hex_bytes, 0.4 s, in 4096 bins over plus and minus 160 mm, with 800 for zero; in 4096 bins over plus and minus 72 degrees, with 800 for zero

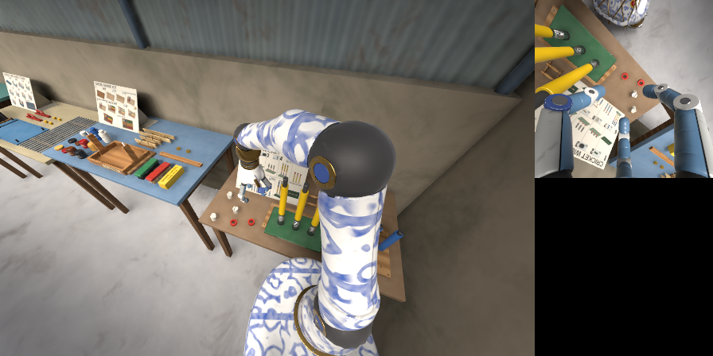R -54 544 409, 1 100 -1, -100 1 10, 61, tips 0 -38 146, 33 19 146, -33 19 146. Base. Camera 918, 0 75 66, 100 0 0

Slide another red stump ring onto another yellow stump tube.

6F3B23B7D7FF8007CB915800800800800800800800800800800800800
